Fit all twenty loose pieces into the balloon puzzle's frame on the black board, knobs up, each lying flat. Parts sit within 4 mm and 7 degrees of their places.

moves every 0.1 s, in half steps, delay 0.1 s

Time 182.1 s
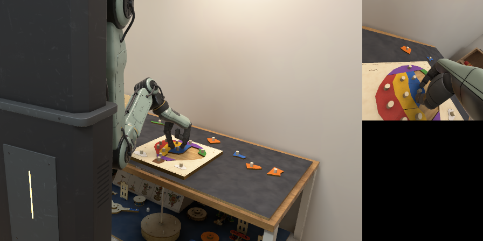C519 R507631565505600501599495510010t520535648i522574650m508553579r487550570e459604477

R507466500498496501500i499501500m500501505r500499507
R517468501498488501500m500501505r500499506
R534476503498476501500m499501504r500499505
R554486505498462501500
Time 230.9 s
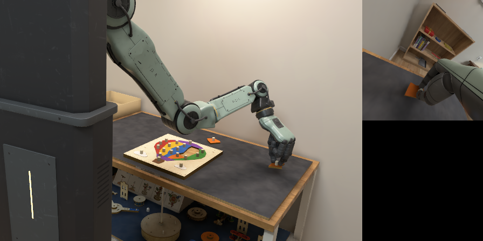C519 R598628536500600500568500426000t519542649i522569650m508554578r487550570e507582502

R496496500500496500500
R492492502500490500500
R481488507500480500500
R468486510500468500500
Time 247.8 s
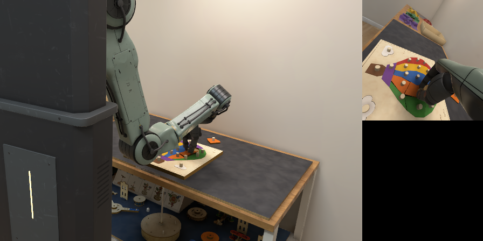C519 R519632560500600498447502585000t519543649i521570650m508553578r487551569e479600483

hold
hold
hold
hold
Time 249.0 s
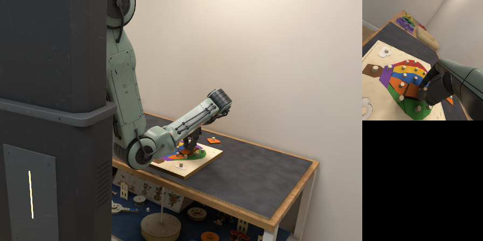C519 R518631560500599511448490585000t519543648i521570650m508553578r487551569e475602478

R503504489
R501506495491500501500
R500510504482500501500
R500510507481500500500t502505499i501493498
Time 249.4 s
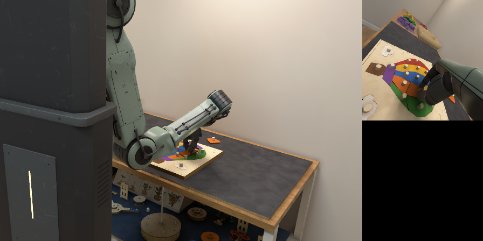C519 R518632559499600505448495586000t518544648i521571650m508553578r487551569e476601479

R500510507485500498500
R500508504491500501500
R500508504
R499508503500500500500
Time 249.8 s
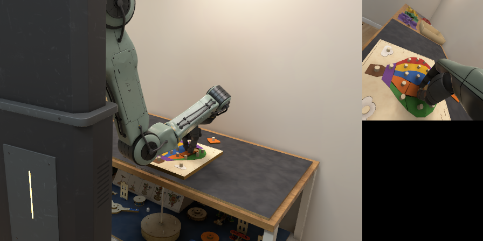C519 R519633560500600497449502586000t519544648i521570650m508553578r487551569e478600483

hold
hold
hold
hold
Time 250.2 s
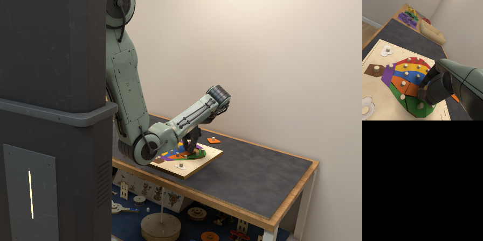C519 R518633560501600497449503586000t520544648i521570650m508553578r487551569e478600483

R500500500
R500492500
R500490500
R500490500
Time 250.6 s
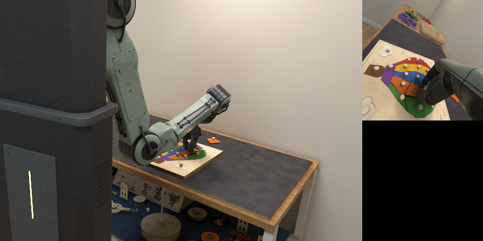C519 R518631560500600497449502586000t519543648i521570650m508553578r487551569e478600483

hold
hold
hold
hold
hold
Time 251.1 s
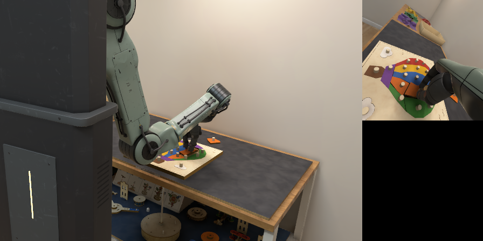C519 R518631560500600498449502586000t519543648i521570650m508553578r487551569e479600483

R500498500501494513500
R501496502501488525500
R504498502500490523500
R505502501499496517500
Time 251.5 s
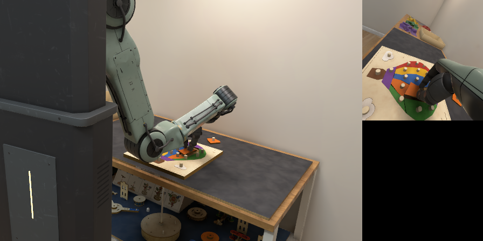C519 R518630560487599497444495582000t519543648i521570650m508553578r487551569e484598486

R503504501499500510500
R502506499
R505506497
R510504497501500497500
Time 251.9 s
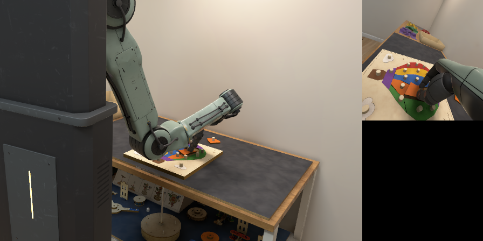C519 R519631560483598497444493582000t519543648i521570650m508553578r487551569e486598486

R505506497501500490500
R496508498500500484500
R492508498500500481500
R493508500500500484500
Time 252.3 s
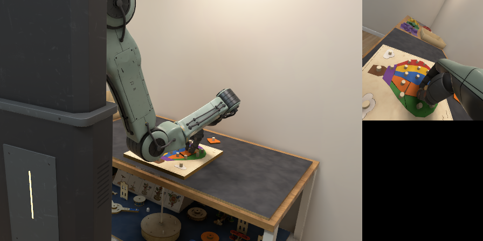C519 R519633560493600498443498582000t519544648i521570650m508553578r487551569e482599485

R496506500499500491500
R497502502
hold
hold
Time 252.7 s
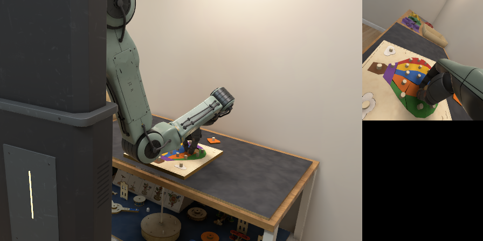C519 R519634560497600497443500582000t519543649i522569650m508553578r487551569e480600484

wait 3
Rt500503499i500497499
Rt500499500i500499500
Ri500501500
hold
Rt500499500i500502500
hold
Rt500496500i499505500
Ri499506500
hold
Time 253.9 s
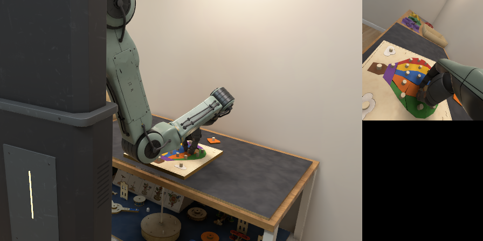C519 R518634560497600497443500582006t519539649i521574650m508553578r487551569e480600484

hold
R500496500i500501500
R500488500
R500478500i500499500m500499503r500499504
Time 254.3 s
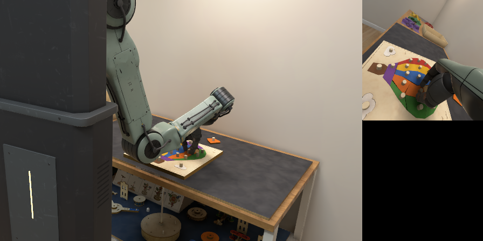C519 R518632560497600497443500582008t519538649i521576650m508553578r487551569e481600484

R500470500m500499506r500499506
R506468510r500499507
R516468523500502500500r500499506
R529476545m500500503r500499505
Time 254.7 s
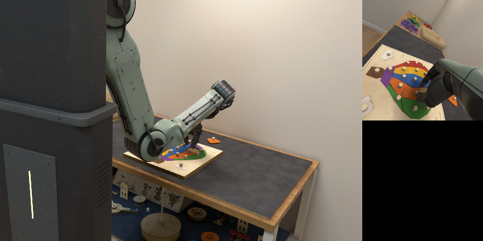C519 R520626562497600498444500583008t519537649i521576650m508552583r487549576e484598487

R548486572502502499500
R558494589502504496500m500500503
R563500598502506496500m500500503
R563502598
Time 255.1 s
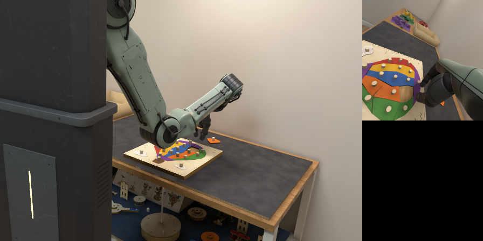C519 R532624581498600498446501584008t519537649i521576650m508552586r487549579e495589501

R558506586502504496500m500500503
R553508578504506495500
R545512568
R538514559
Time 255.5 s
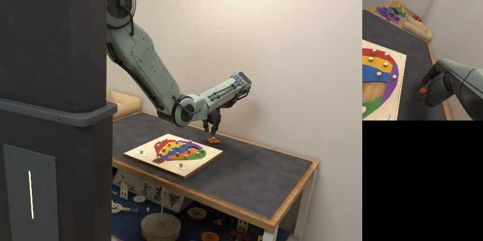C519 R543626599499600498448501586007t519537649i521576650m508552589r487549579e505576514

R525514538503502498500
R513510518
R505506504
hold
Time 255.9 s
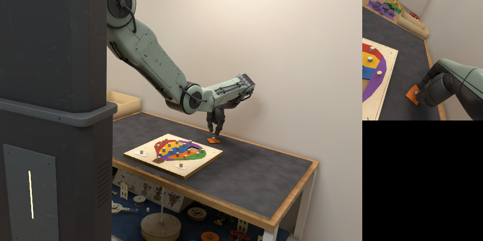C519 R547628604499600500449500586007t519537649i521576650m508552589r487549579e509571518

hold
hold
hold
hold
R500510500
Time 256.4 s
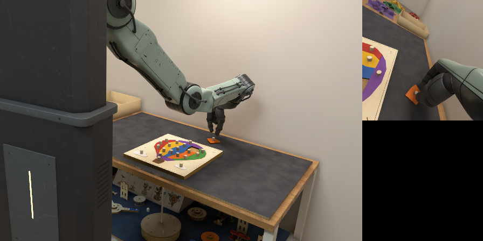C519 R547628604499600500449500586007t519537649i521576650m508552589r487549579e508571518

R500520500
R500526500
R501528502
R500524500
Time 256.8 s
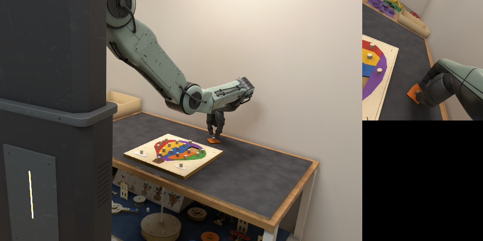C519 R547633604499600500449500586007t519537649i521576650m508552589r487549579e509571518

R500514500
R499508498
hold
R500500500
